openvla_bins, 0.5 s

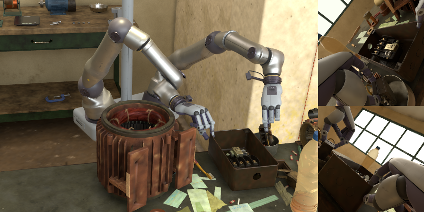R 175 107 1649, 38 92 -10, 51 -29 -81, 0, tips 17 44 137, 24 70 138, 6 33 84, -11 28 72. L 400 72 1660, 11 93 36, 22 -38 90, 5, tips 16 -30 137, 24 -72 138, 6 -32 78, -11 -28 70. Camera 885, 4 -90 -44

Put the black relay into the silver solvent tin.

128 128 128 128 128 128 1 128 128 128 128 128 128 128 128 128 128 128 128 118 126 133 113 177 126 0 129 128 127 128 129 127 128 128 128 128 128 128
